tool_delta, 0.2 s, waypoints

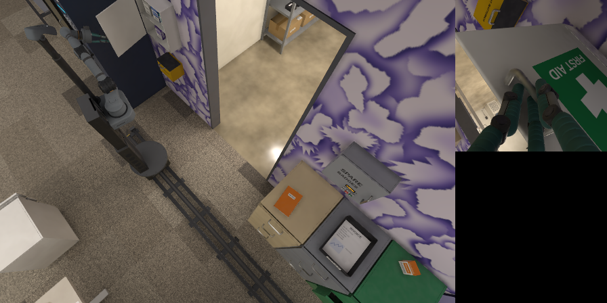R -975 1483 1634, 82 47 33, -36 -1 93, 20. Base. Camera 1760, 1 92 38, 100 -1 0

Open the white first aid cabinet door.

R499504503500500497490 B500500500
